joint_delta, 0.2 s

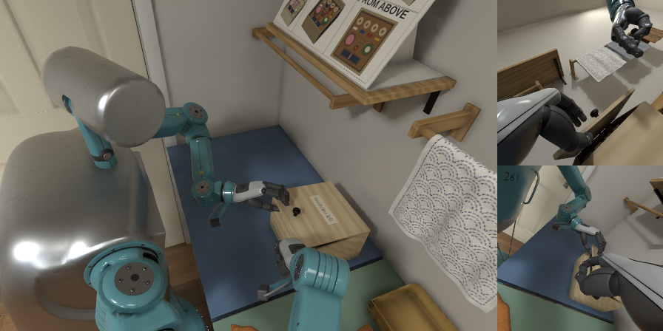R joints 83 83 -61 131 107 -64 -20, 391 -247 193, 0 0 -100, 39 92 0, 0, tips 33 78 94, 29 110 121, 5 40 64. L joints 85 25 -112 124 -42 -76 106, 496 -47 165, 74 -45 -50, -42 26 -87, 22, tips 15 -28 124, 21 -65 125, 4 -66 125. Torso joints 212. Base. Camera 164 -501 807, 33 67 -67, 90 -43 2

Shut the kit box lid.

Rt500500500i500500500m500500501 L492501496494489504506501t500499500i500500500 B500500500
